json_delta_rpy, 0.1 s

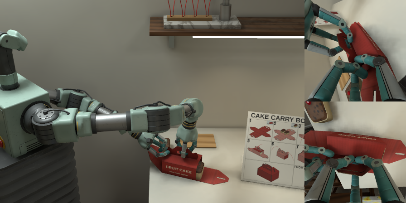R 577 -376 96, -2 10 -99, 3 -99 -10, 5, tips 0 -11 146, 7 5 144, -10 6 147. L 543 -315 94, 52 -66 -53, -84 -33 -42, 8, tips 0 7 140, -17 10 108, -8 -6 149. Base. Camera -477 -1259 1102, 61 63 -48, 71 -70 0

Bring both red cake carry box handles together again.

{"right": {"grip": 0.04}, "left": {"grip": 0.03, "thumb": {"thumb_x": 0.0, "thumb_y": -1.4, "thumb_z": -0.4}}}
